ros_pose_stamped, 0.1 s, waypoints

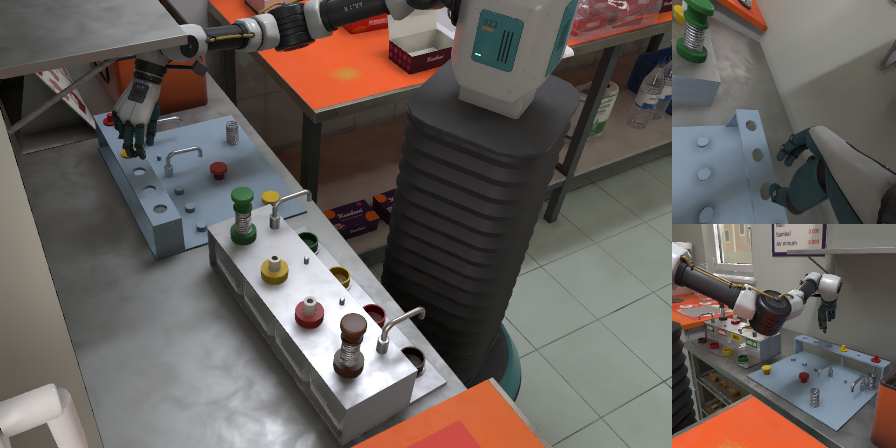R 481 -574 978, 2 -8 -100, 96 27 -1, 32, tips 15 23 124, 24 70 125, 6 70 125, -10 40 66, -21 39 60. Base. Camera 1294 336 1834, -66 -35 -67, -53 85 7
pose: {position: {x: 0.4811, y: -0.5742, z: 0.9783}, orientation: {x: 0.605, y: 0.795, z: -0.027, w: 0.030}}
gripper: {position: 0.0321}
thumb: {thumb_x: 0.0150, thumb_y: 0.0233, thumb_z: 0.1243}
index: {index_x: 0.0237, index_y: 0.0704, index_z: 0.1253}
middle: {middle_x: 0.0061, middle_y: 0.0704, middle_z: 0.1254}
ring: {ring_x: -0.0098, ring_y: 0.0397, ring_z: 0.0661}
little: {little_x: -0.0214, little_y: 0.0389, little_z: 0.0595}
base: {forward: 0.0000, left: 0.0000, turn_left: 0.000}

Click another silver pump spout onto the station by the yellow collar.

pose: {position: {x: 0.4347, y: -0.6015, z: 0.9521}, orientation: {x: 0.508, y: 0.861, z: -0.014, w: 0.034}}
gripper: {position: 0.0329}
thumb: {thumb_x: 0.0150, thumb_y: 0.0223, thumb_z: 0.1242}
index: {index_x: 0.0236, index_y: 0.0703, index_z: 0.1254}
ring: {ring_x: -0.0100, ring_y: 0.0399, ring_z: 0.0656}
little: {little_x: -0.0210, little_y: 0.0384, little_z: 0.0593}
base: {forward: -0.0003, left: -0.0006, turn_left: 0.000}
